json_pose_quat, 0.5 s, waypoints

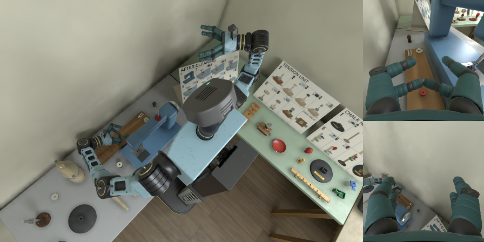R 304 -266 618, 78 56 -28, 61 -79 10, 112, tips 19 -66 131, 19 66 131, -19 66 131, -19 -66 131. L 433 142 93, -20 -92 -35, -98 21 0, 47, tips 19 43 131, 19 -21 122, -19 -7 108, -19 7 109. Base. Camera -2 308 1290, 18 -35 -92, -73 -68 12
{"right": {"position": [0.304, -0.266, 0.618], "rotation": [0.156, -0.748, -0.284, -0.579], "gripper": 0.112, "thumb": [0.019, -0.066, 0.131], "index": [0.019, 0.066, 0.131], "middle": [-0.019, 0.066, 0.131], "ring": [-0.019, -0.066, 0.131]}, "left": {"position": [0.433, 0.142, 0.093], "rotation": [0.445, 0.516, -0.638, 0.359], "gripper": 0.047, "thumb": [0.019, 0.043, 0.131], "index": [0.019, -0.021, 0.122], "middle": [-0.019, -0.007, 0.108], "ring": [-0.019, 0.007, 0.109]}, "base": [0.000, 0.000, 0.000]}

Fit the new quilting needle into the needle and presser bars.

{"right": {"position": [0.304, -0.265, 0.619], "rotation": [0.156, -0.748, -0.285, -0.579]}, "left": {"position": [0.384, 0.210, 0.082], "rotation": [0.254, 0.717, -0.568, 0.315], "gripper": 0.048, "index": [0.019, -0.020, 0.122], "middle": [-0.019, -0.005, 0.108], "ring": [-0.019, 0.006, 0.108]}}
